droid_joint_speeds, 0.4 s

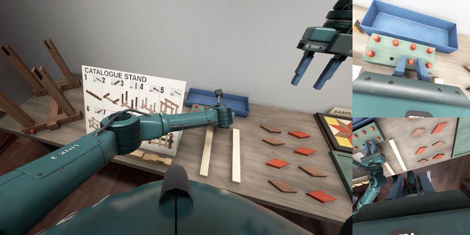R joints 124 57 -115 86 -62 106 47, 435 -348 1128, -24 9 -97, -34 -94 0, 43. L joints 64 -15 -91 55 23 -60 73, 562 -185 863, 68 -19 -71, -26 -96 0, 27. Torso joints 425. Base. Head 0 48. Camera 108 0 1351, 67 0 -74, 0 -100 0

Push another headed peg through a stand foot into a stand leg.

[0.00, 0.00, 0.00, 0.00, 0.00, 0.00, 0.00, 0.61, 0.00, 0.01, 0.00, 0.01, 0.00, 0.00, 0.00, 1.00, 0.000, 0.000, 0.000, 0.000, 0.00, 0.00]
